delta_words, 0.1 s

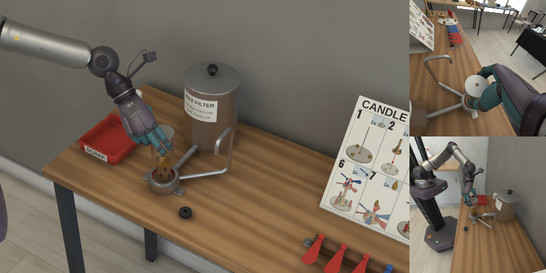R -77 977 1144, 41 90 16, 36 0 -93, 52, tips 15 13 124, 24 80 125, 6 80 125, -10 40 58, -21 40 53. Base. Camera 1133, 2 64 76, 100 -3 0

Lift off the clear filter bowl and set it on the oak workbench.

R right 7 up 40 near 6 tipaway 0 close 15t501515498i499492499m500492499r499501498l500501499 B500500500
